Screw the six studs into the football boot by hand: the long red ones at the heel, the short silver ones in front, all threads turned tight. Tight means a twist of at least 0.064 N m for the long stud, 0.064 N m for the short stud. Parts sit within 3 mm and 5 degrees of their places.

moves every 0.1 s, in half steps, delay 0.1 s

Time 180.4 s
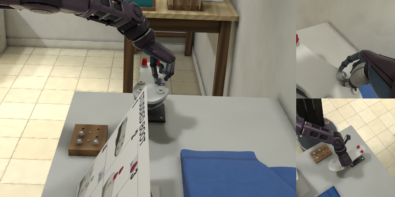C525 R513634561500600499600500501003t501528604i524551605m506537560r492533554l482533548e443567518

Rt511513497i494487495
Rt512509498i496491497
hold
Rt512510497i496491496
Rt511511496i496489495
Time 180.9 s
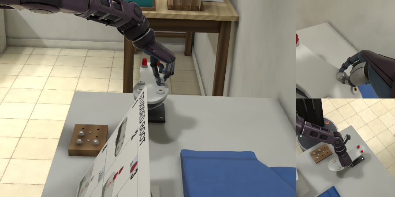C525 R513634561500600499600500501000t505531604i521548605m506537560r492533554l482533548e443567518

Rt511512495
Rt510514495i497488495
Rt509515494
Rt509515494
Rt508516494
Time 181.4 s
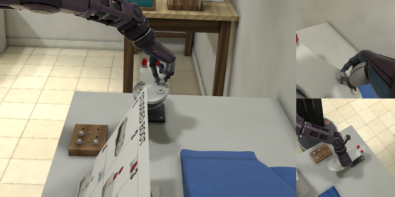C525 R513634561500600500600500501003t510528605i516550605m506537560r492533554l482533548e443567518

Rt503498500i498503500
Rt502496500i498506500
Rt500496500i499505500
Rt496498500i504502500
Rt491501500i509498500
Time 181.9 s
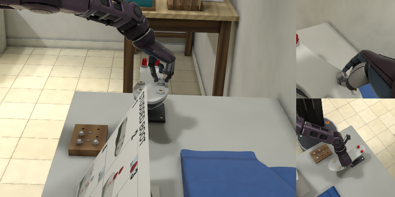C525 R513634561500600500600500501009t513525604i513555605m506537560r492533554l482533548e443567518

Rt488505500i511495500
Rt491506499i507494499
Rt499509499i501492498
Rt507512498i495488497
Rt512514498i494486496
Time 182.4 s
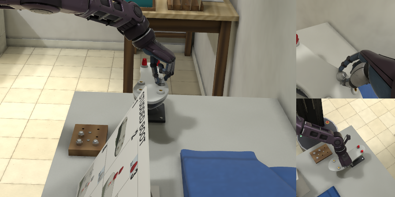C525 R513634561500600499600500501001t501530604i524549604m506537560r492533554l482533548e443567518

Rt512509499i495491497
hold
Rt512509497
Rt512511496i497490495
Rt511512495i497489495
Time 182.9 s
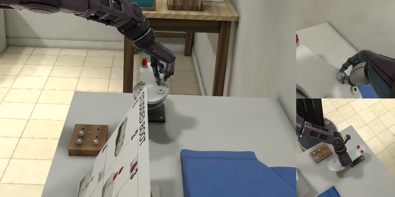C525 R513634561500600500600500501000t506530605i520548605m506537560r492533554l482533548e443567518

Rt510514495i496488495
Rt509515494
hold
Rt507516494
Rt502500500i499502500
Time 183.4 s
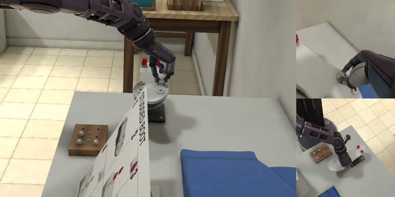C525 R513634561500600499600500501003t511528605i514550605m506537560r492533554l482533548e443567518

Rt501496500i499505500
hold
Rt497497499i502503499
Rt492500499i507500499
Rt489504500i511497500
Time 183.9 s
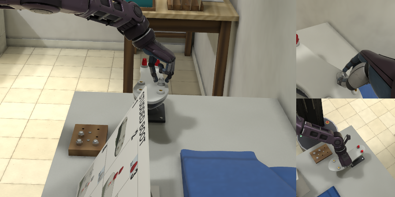C525 R513634561500600499600500501009t513524604i513555605m506537560r492533554l482533548e443567518

Rt490506500i510495500
Rt496508500i504493500
Rt504511499i497489498
Rt511513498i494486496
Rt513509498i495490496
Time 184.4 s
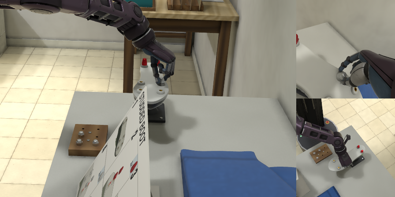C525 R513634561500600499600500501000t502531604i523548605m506537560r492533554l482533548e443567518

hold
Ri496491496
Rt511510497i496490496
Rt511512496i496489495
Rt511513495i496489495
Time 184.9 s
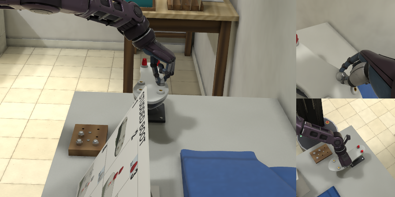C525 R513634561500600500600500501000t506530605i520548605m506537560r492533554l482533548e443567518

hold
Rt509515494
Ri499486495
Rt504500500i497501500
Rt504497500i497504500
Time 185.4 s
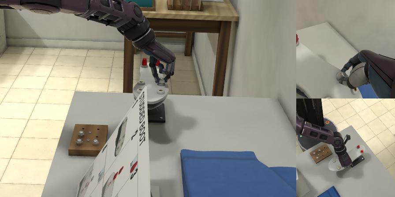C525 R513634561500600499600500501003t510528604i516550605m506537560r492533554l482533548e443567518

Rt503496500i498505500
Rt500497499i500504499
Rt494499499i505502499
Rt489502500i509498500
Rt488505500i511495500
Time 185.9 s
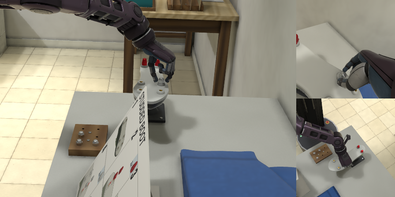C525 R513634561500600500600500501010t512524604i514555605m506537560r492533554l482533548e443567518

Rt493507500i507493500
Rt501510499i500491498
Rt509513498i495487496
Rt512513497i494486495
Rt512508498i495491497
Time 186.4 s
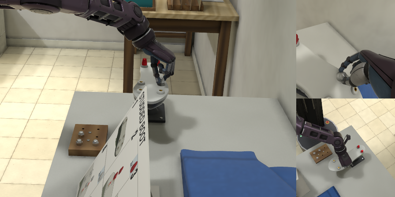C525 R513634561500600499600500501000t503532604i523547604m506537560r492533554l482533548e443567518

Rt512508498
Rt512509498i495491496
Rt511511496
Rt511513495i497489495
Ri497488495
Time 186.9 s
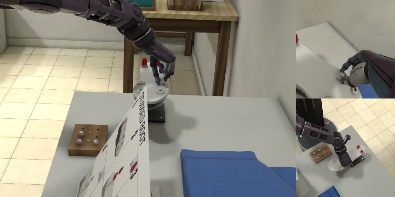C525 R513634561500600500600500501001t507529605i519549605m506537560r492533554l482533548e443567518

R497500503t509515494
hold
Rt507516494
Rt502499500i498502500
Rt502496500i498505500
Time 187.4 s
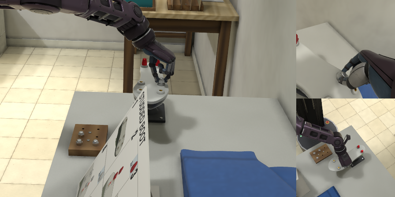C525 R513634561500600499600500501003t512528604i514551605m506537560r492533554l482533548e443567518

Rt501496500
Rt497497500i504503500
Rt491500500i508500500
Rt488504500i511496500
Rt491507499i509494499
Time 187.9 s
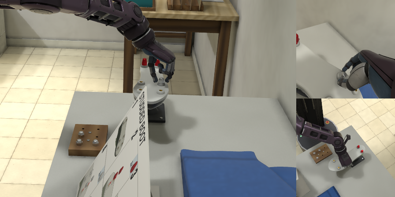C525 R513635562500600499600500501010t510524605i516555605m506537560r492533554l482533548e443567518

Rt498509499i503492499
Rt506512498i496489497
Rt510513498i493486496
Rt512509499i495490497
Ri496491497
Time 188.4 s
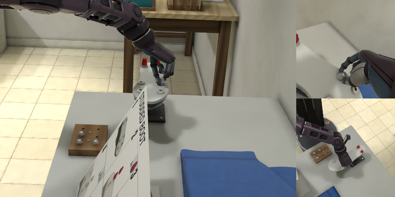C525 R513635561500600500600500501000t503532604i522547605m506537560r492533554l482533548e443567518

Rt512510498i497491496
Rt511511496i496490495
Rt511512495
Rt510513494i496488494
Rt509514494
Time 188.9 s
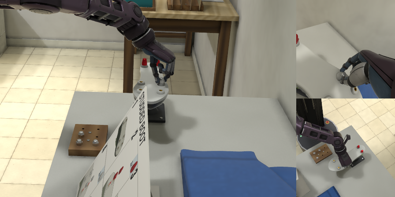C525 R513634561500600500600500501002t508529605i518549605m506537560r492533554l482533548e443567518

Rt508515494
hold
Rt502500500i499501500
Rt501497500i499504500
Rt501496500i499505500
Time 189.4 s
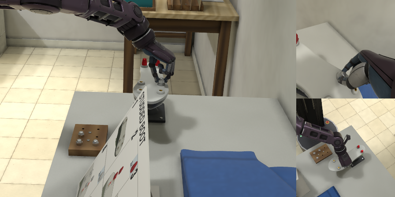C525 R513635561500600499600500501004t513528604i514551605m506537560r492533554l482533548e443567518

Rt498497500i501503500
Rt493499500i506501500
Rt489503500i510497500
Rt489505500i510495500
Rt494507499i505493499
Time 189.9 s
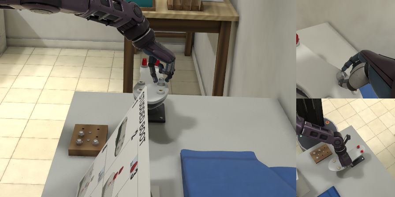C525 R513635561500600500600500501009t507524604i519555605m506537560r492533554l482533548e443567518

Rt503510499i499490498
Rt510513498i494487496
Rt511513497i494487495
Rt512509498i495491497
hold
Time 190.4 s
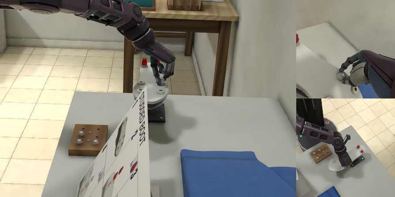C525 R513635561500600500600500501000t504532604i521547605m506537560r492533554l482533548e443567518

Rt512510497
Rt511512496i497489495
Rt510513495
Ri497488494
Rt509515494
